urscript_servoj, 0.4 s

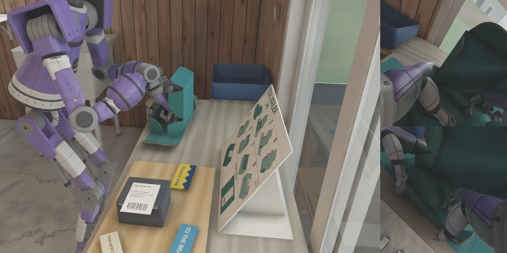R joints 41 16 -35 117 18 -102 31, 398 -52 30, -32 -1 -95, 93 20 -31, 66, tips 15 6 124, 23 88 125, 6 87 125, -10 41 61. L joints 16 23 -12 114 47 -41 49, 453 68 54, 15 -87 -47, -96 -23 12, 96, tips 18 37 106, 21 -130 107, 3 -130 108, -12 -131 104. Torso joints 448. Base. Camera 650 -1244 646, -9 88 -47, 99 11 1
servoj([0.7136, 0.2791, -0.6086, 2.0342, 0.3138, -1.7803, 0.5495]) # right
rq_move(78) # right
set_thumb([0.015, 0.006, 0.124]) # right
set_index([0.023, 0.088, 0.125]) # right
set_middle([0.006, 0.087, 0.125]) # right
set_ring([-0.010, 0.041, 0.061]) # right
servoj([0.2709, 0.3956, -0.2080, 1.9938, 0.8126, -0.7092, 0.8575]) # left
rq_move(0) # left
set_thumb([0.018, 0.037, 0.106]) # left
set_index([0.021, -0.130, 0.107]) # left
set_middle([0.003, -0.130, 0.108]) # left
set_ring([-0.012, -0.131, 0.104]) # left
set_torso([0.448])
set_base([0.000, 0.000, 0.0000])

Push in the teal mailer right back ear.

servoj([0.7676, 0.2502, -0.5927, 2.0619, 0.3539, -1.9072, 0.5615]) # right
rq_move(28) # right
set_thumb([0.015, -0.002, 0.125]) # right
set_index([0.024, 0.096, 0.126]) # right
set_middle([0.006, 0.097, 0.125]) # right
set_ring([-0.010, 0.040, 0.065]) # right
servoj([0.2614, 0.4020, -0.2267, 1.9645, 0.8368, -0.6405, 0.7940]) # left
set_thumb([0.004, 0.035, 0.106]) # left
set_index([0.021, -0.129, 0.108]) # left
set_middle([0.004, -0.130, 0.108]) # left
